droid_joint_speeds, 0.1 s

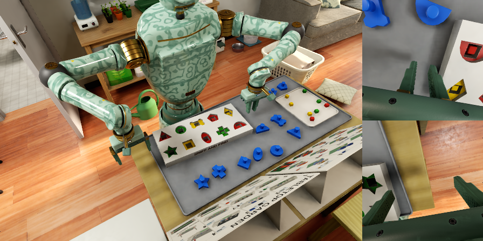R joints 151 74 -146 116 -110 91 -172, 439 -399 122, 0 0 -100, 1 -100 0, 110. L joints 100 45 -98 120 112 -98 98, 442 172 62, 0 0 -100, -13 -99 0, 22. Torso joints 218. Base. Camera 959 -399 789, -63 26 -73, 46 88 -9

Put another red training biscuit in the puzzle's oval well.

[0.00, 0.00, 0.00, -0.01, 0.00, 0.00, -0.01, 0.00, -0.08, 0.52, 0.13, -0.28, 0.05, 0.01, -0.90, 0.80, 0.000, 0.000, 0.000, 0.00]
